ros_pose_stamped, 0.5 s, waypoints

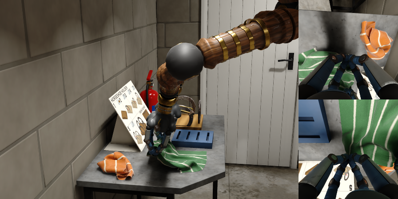R 641 -117 86, 24 0 -97, 69 70 17, 7, tips 0 -12 180, 12 1 180, 0 14 180, -13 0 180. L 643 68 86, 24 0 -97, 68 71 17, 6, tips 0 12 180, 10 1 178, 0 -14 180, -15 -1 180. Base. Camera 364 1432 682, 20 -94 -26, -98 -20 -3
right_pose: {position: {x: 0.6415, y: -0.1173, z: 0.0862}, orientation: {x: 0.382, y: 0.916, z: 0.046, w: 0.113}}
right_gripper: {position: 0.0066}
right_thumb: {thumb_x: 0.0000, thumb_y: -0.0122, thumb_z: 0.1803}
right_index: {index_x: 0.0120, index_y: 0.0014, index_z: 0.1800}
right_middle: {middle_x: -0.0001, middle_y: 0.0140, middle_z: 0.1801}
right_ring: {ring_x: -0.0133, ring_y: 0.0002, ring_z: 0.1801}
left_pose: {position: {x: 0.6425, y: 0.0680, z: 0.0865}, orientation: {x: 0.379, y: 0.917, z: 0.047, w: 0.114}}
left_gripper: {position: 0.0063}
left_thumb: {thumb_x: 0.0000, thumb_y: 0.0118, thumb_z: 0.1801}
left_index: {index_x: 0.0104, index_y: 0.0013, index_z: 0.1779}
left_middle: {middle_x: -0.0003, middle_y: -0.0142, middle_z: 0.1802}
left_ring: {ring_x: -0.0151, ring_y: -0.0013, ring_z: 0.1804}
base: {forward: 0.0000, left: 0.0000, turn_left: 0.000}

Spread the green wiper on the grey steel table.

right_pose: {position: {x: 0.6687, y: -0.1169, z: 0.0289}, orientation: {x: 0.381, y: 0.914, z: 0.053, w: 0.128}}
right_gripper: {position: 0.0000}
right_thumb: {thumb_x: 0.0000, thumb_y: -0.0010, thumb_z: 0.1742}
right_index: {index_x: -0.0029, index_y: -0.0002, index_z: 0.1718}
right_middle: {middle_x: 0.0001, middle_y: -0.0013, middle_z: 0.1714}
right_ring: {ring_x: 0.0016, ring_y: -0.0004, ring_z: 0.1715}
left_pose: {position: {x: 0.6701, y: 0.0677, z: 0.0293}, orientation: {x: 0.378, y: 0.915, z: 0.053, w: 0.129}}
left_gripper: {position: 0.0000}
left_thumb: {thumb_x: 0.0000, thumb_y: 0.0002, thumb_z: 0.1738}
left_index: {index_x: 0.0001, index_y: -0.0003, index_z: 0.1719}
left_middle: {middle_x: 0.0001, middle_y: 0.0018, middle_z: 0.1714}
left_ring: {ring_x: 0.0011, ring_y: 0.0002, ring_z: 0.1714}
base: {forward: -0.0001, left: 0.0001, turn_left: 0.000}
